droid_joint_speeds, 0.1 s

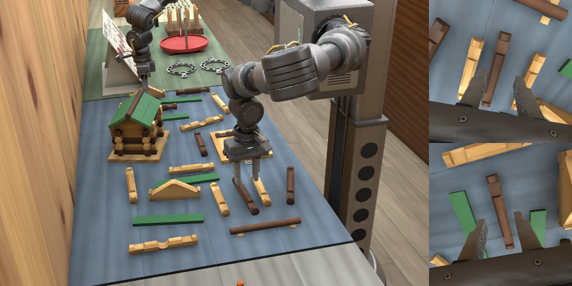R joints 104 36 -125 83 -65 14 -43, 583 -355 91, 0 0 -100, 0 -100 0, 40. L joints 108 51 -125 138 -68 -8 89, 361 327 90, 0 0 -100, 99 12 0, 40. Torso joints 739. Base. Camera 634 1430 838, -15 -86 -49, -98 19 -4

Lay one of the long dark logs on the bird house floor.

[0.00, 0.00, -0.01, -0.01, 0.00, 0.01, -0.01, 0.64, 0.01, 0.01, 0.00, 0.02, -0.01, 0.00, 0.01, 0.63, -0.002, 0.000, 0.000, 0.00]
